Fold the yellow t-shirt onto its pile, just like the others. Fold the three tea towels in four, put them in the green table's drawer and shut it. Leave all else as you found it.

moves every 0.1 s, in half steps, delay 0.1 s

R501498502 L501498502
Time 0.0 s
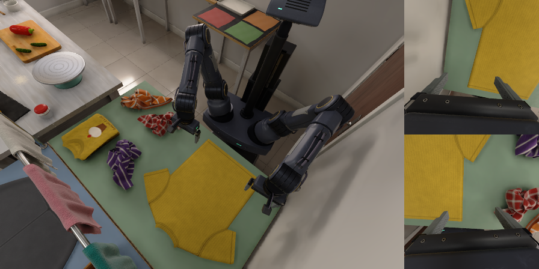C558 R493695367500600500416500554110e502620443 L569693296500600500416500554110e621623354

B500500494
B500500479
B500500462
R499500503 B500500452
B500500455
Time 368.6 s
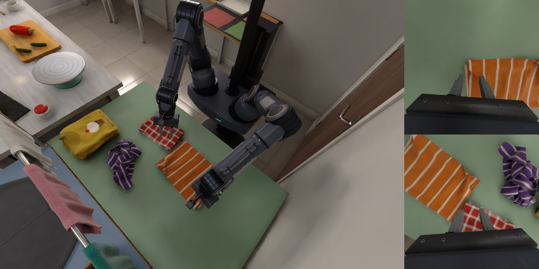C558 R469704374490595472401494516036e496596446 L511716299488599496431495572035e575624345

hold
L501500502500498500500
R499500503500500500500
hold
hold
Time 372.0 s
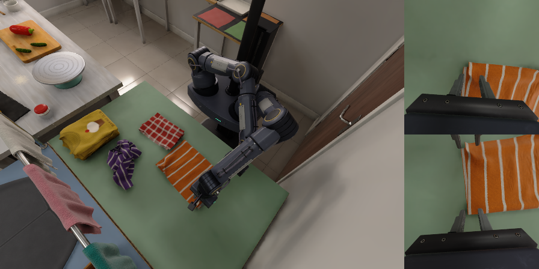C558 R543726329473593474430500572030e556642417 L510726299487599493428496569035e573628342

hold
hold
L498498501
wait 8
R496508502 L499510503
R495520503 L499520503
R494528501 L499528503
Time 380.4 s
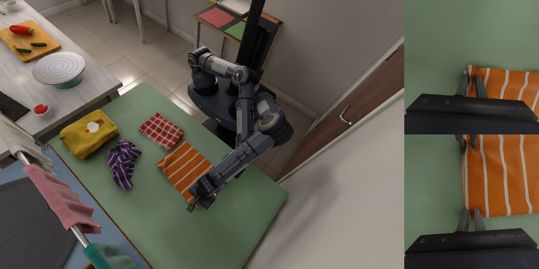C558 R541734328473592474430500572013e556646415 L509735299487599492428496569016e570633340

R497502504500500500497 L499502503502500499496
hold
L498502505500500500500
hold
R499504503502500499497 L498502505500500500495
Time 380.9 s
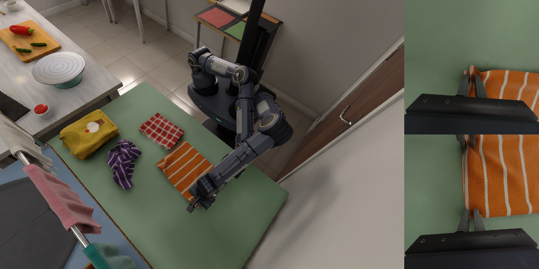C558 R541734328473592473430500572010e556646415 L509735299488599492428496569013e570633340

hold
R498502505
hold
R497504504500500500495 L499502503500500500495
L497502504
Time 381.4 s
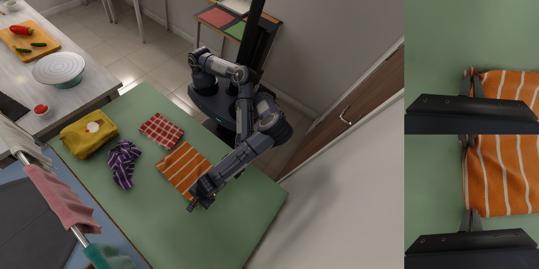C558 R541734328473593474430500572000e555646415 L509735299488599492428496569002e570633340

hold
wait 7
R496496502
R495490503500500500511
R495490503
R496492502498500501522 L500502504
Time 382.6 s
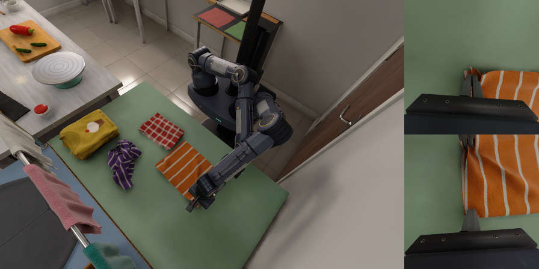C558 R540733329473593474430500572000e555645415 L509735299488599493428496569002e570633340

R497496504
R497498504500500500523
R497498504
R497500504
R497504504
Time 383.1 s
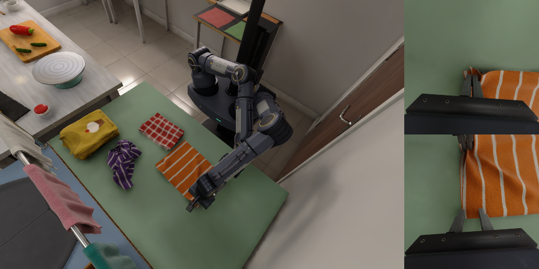C558 R540733329473593474430500572033e555644415 L509735299488599492428496569002e570633340

R497508504
R497510504
R499510503
hold
R499508503
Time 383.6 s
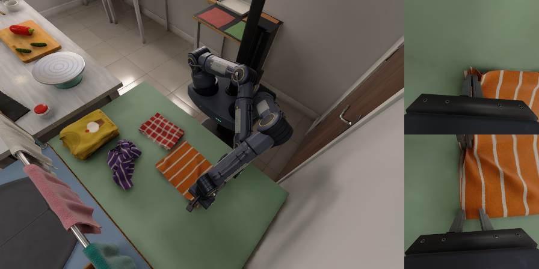C558 R539734329473593473430500572033e555645415 L509735299488599492428496569002e570633340

R499508503500500500495
hold
R499508503500502500495
hold
R497508504503500501497
hold
R498508505503500501496
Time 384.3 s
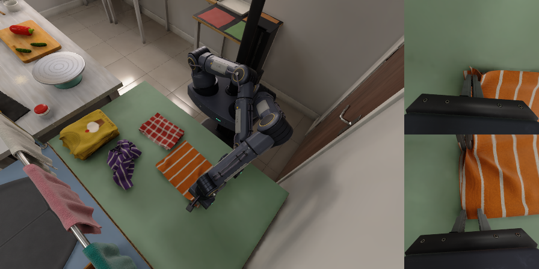C558 R539734329473593474430500572026e555645415 L509735299488599492428496569002e570633340

hold
hold
R497508506500500500500
R497508506500500500494
hold
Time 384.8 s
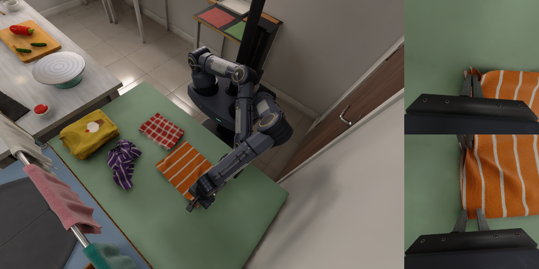C558 R539734329473592473430501572017e555645415 L509735299488599492428496569002e570633340

hold
hold
R498508505503500501494
hold
R497510504
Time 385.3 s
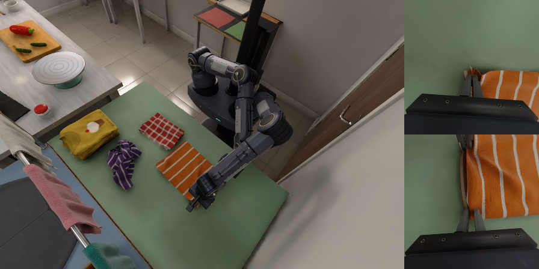C558 R539734329473592473430500572012e555645415 L509735299488599492428496569002e570633340

hold
R497510504502502499496
hold
R497510504500500500500
hold
hold
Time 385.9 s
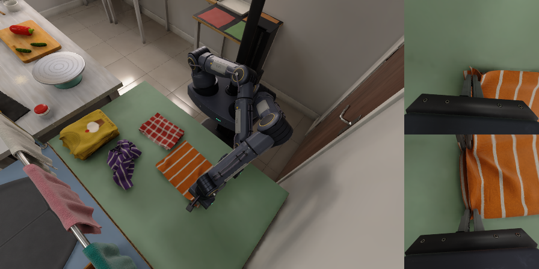C558 R539734329473592473430500572008e555645415 L509735299488599492428496569002e570633340

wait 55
R499508503
R499506503
L499500503
R497504504
hold
R500502504 L499498503
R497490506496500493500 L498486505495500496500
R495478507491500487500 L497474506491500491500
R493468508487500484500 L495464507489500488500
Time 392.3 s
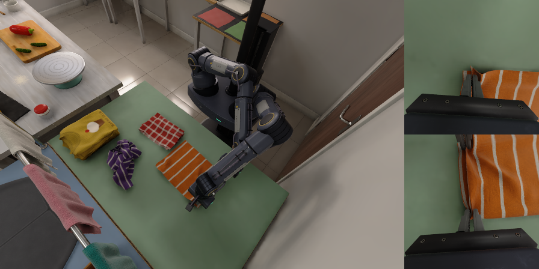C558 R539732329477593471431505572007e554641416 L508732299490599490428500569002e568631342

R496466509486500487495 L495464507488500486500
R495466507486500487500 L494466506488500486500
R495468507488500486500 L496468505489500488500
R497480506493500490500 L497478504
hold
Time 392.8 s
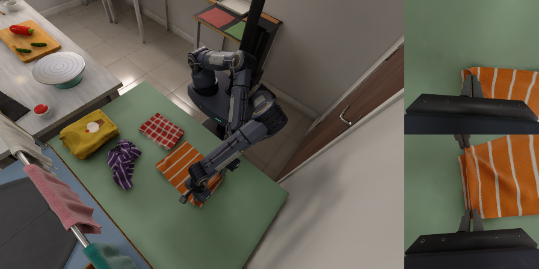C558 R537725331487591461432520570002e549630420 L507725300500598481429513569002e563625347

hold
hold
hold
R499498503
L499498503
R499498503
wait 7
R489482513494500494500 L489482513489500492500
